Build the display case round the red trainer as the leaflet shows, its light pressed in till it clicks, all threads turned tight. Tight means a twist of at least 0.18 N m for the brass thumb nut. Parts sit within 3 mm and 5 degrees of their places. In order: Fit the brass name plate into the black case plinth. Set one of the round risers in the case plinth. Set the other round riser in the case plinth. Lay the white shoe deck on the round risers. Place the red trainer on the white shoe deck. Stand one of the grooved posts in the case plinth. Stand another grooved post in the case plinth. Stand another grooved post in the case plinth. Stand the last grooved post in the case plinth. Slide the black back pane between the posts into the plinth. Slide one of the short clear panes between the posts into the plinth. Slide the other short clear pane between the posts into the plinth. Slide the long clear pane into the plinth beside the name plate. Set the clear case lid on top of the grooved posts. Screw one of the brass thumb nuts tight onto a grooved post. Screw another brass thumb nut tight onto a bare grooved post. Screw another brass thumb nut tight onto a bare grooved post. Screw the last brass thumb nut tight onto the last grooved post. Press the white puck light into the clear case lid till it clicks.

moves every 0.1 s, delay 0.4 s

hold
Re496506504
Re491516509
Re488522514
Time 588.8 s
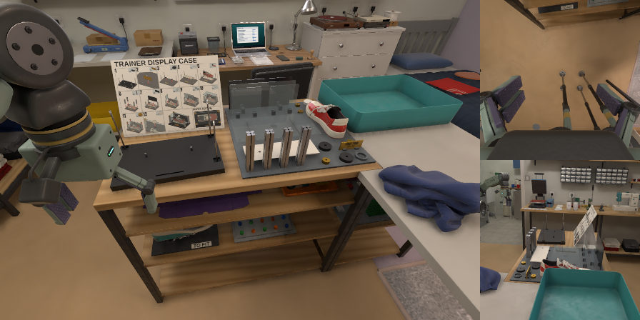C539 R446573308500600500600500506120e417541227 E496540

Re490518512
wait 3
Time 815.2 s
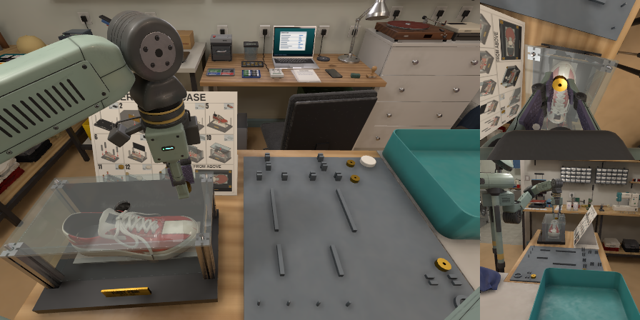C540 R467579325501600501525500403024e408542260 E471541

R449500483500481501500
R449500481500481501500
R450500480500482501500
R451500479500482500500
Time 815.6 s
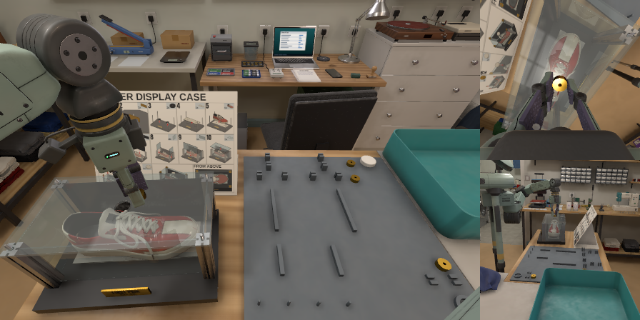C540 R444579319501600500554500416024e407542237 E471541

R452500480499482500500e508498474
R456500481499484501500e512489477
R464500484500487501500e510490483
R474500488500491501500
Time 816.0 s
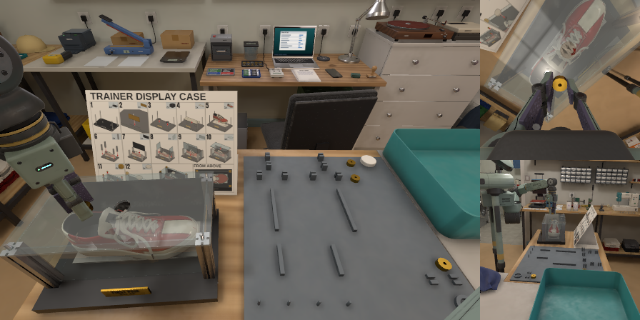C540 R422579310501600501575500433024e409544223 E471541

R485500493500495500500
R493500497500497500500
hold
hold
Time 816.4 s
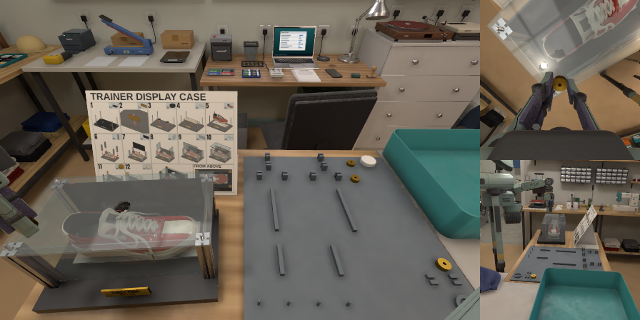C540 R406579303501600500587500450024e412542216 E471541

hold
hold
hold
hold
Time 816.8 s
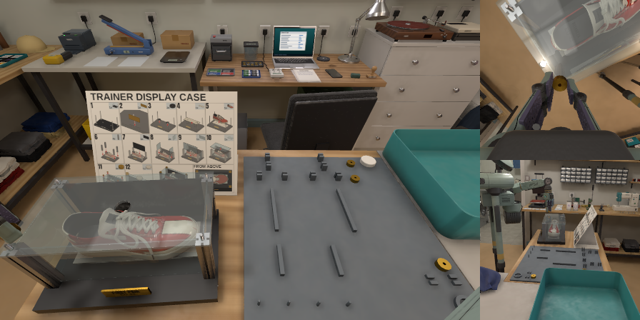C540 R402579301501600500589500455024e413542214 E471541

hold
R497502495
R494505490
R494506490
R497505494
R499503498
hold
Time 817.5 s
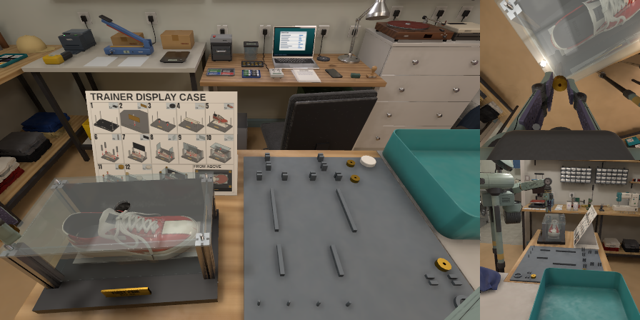C540 R401580299500600501589500455024e413543212 E471541

hold
hold
R500500500
R500501500
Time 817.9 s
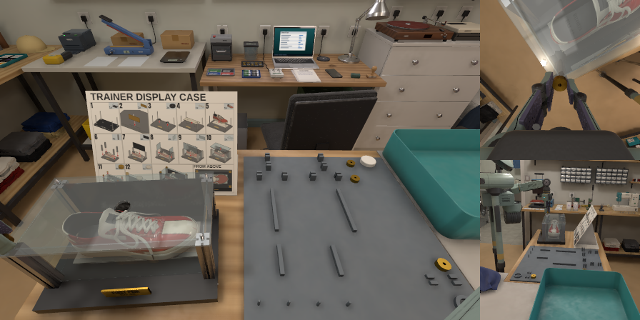C540 R400582298501600500589500455024e413544211 E471541

R500502500
R500503500
R500504500
R500504500
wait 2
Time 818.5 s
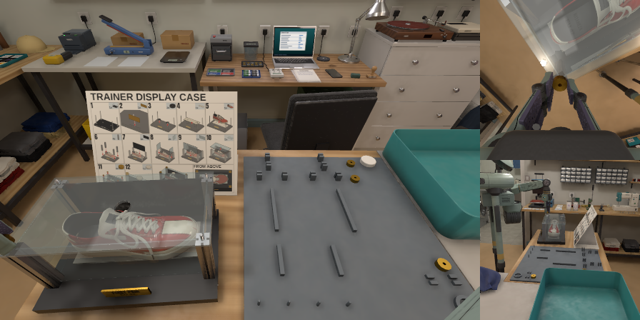C540 R400582298501600500589500455024e413544211 E471541

R500502500500522500500
R500502500500545501500
R500502500501555501500e496510501
R500502500501556500500e501500499
